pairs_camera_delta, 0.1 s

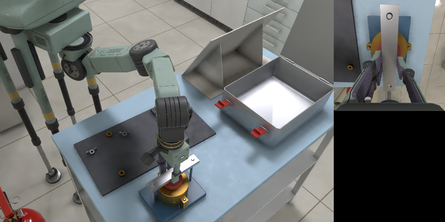R 11 172 839, 0 69 72, 59 58 -56, 28. Base. Camera 862, 1 -69 -72

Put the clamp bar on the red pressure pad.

position x=+0 y=+2 z=+3 rotation rx=+0.0 ry=+0.0 rz=-0.1 grip=-11
